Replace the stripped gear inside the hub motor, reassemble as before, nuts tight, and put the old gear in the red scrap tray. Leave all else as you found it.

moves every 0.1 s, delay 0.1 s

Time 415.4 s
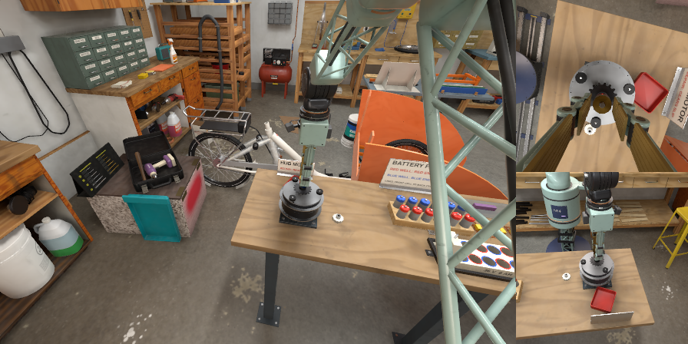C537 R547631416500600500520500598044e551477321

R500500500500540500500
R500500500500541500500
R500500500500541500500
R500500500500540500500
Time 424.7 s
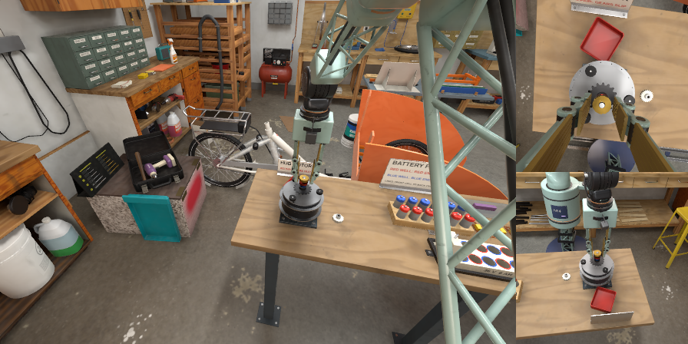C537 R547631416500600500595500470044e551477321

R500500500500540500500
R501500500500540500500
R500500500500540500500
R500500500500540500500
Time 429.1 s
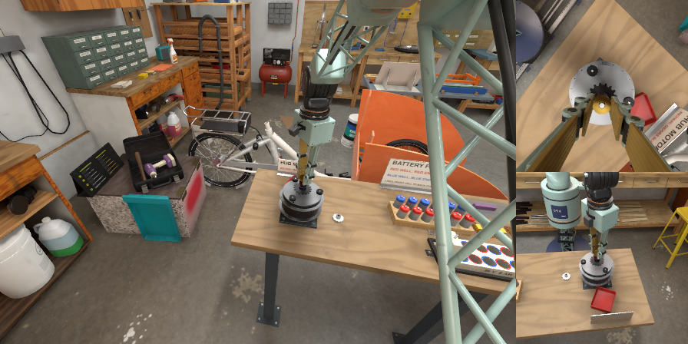C537 R546631416500600500458500591032e551477321

R501498500500459500500
R501498500500459500500
R501498500500460500500
R501497500501464500500
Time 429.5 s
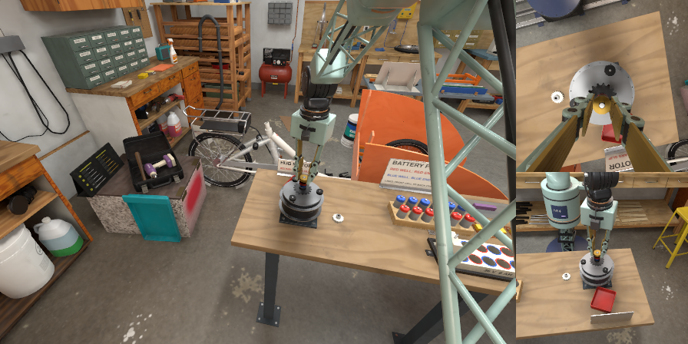C537 R546631416500600500410500543032e551477320

R500497500501478500500
R500497500
hold
R500499500
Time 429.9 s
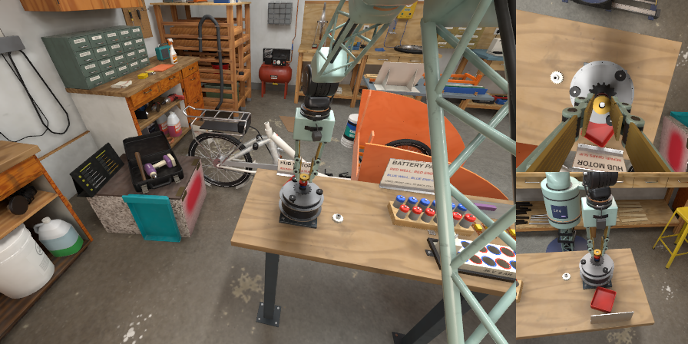C537 R547630416500600501402499517032e551476320

hold
hold
R500489500
R500479500500502500500
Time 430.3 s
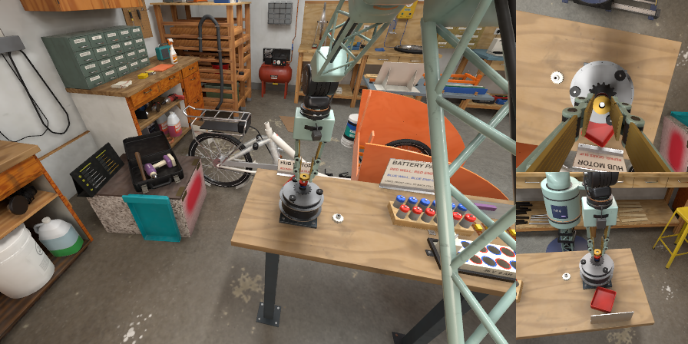C537 R547629416500600500402500518032e551476319

R502475498500517500500
R504480496499533500500
R508486489499540500500
R513494482500540500500
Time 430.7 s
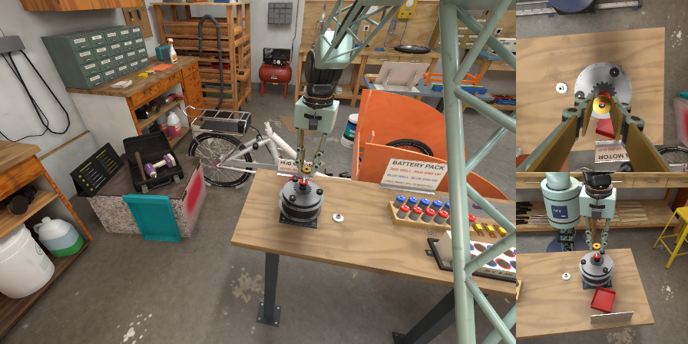C537 R548620414500600500413500549032e552472315

R518503475500541500500
R522507470499541500500
R524512467499541500500
R525516466499541500500
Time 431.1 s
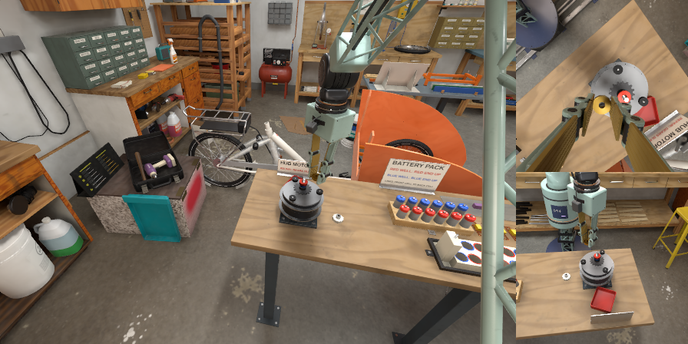C537 R556621403500600501457499590032e555467308

R523520467499540500500
R521525471498540499500
R518530476498540499500
R515536480498541499500
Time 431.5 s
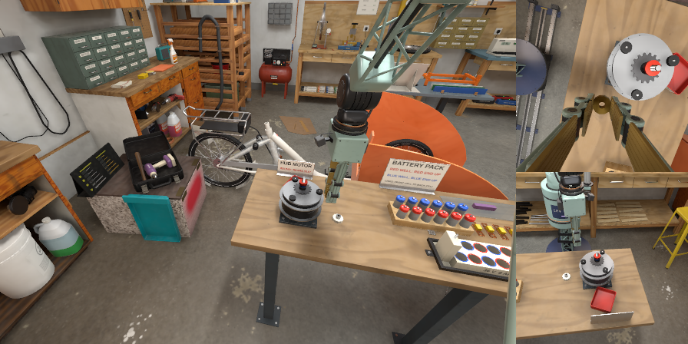C537 R565631390499600501517499598032e560464304

R510540486499541499500
R506542491500541499500
R503543495500540500500
R502543498500540500500
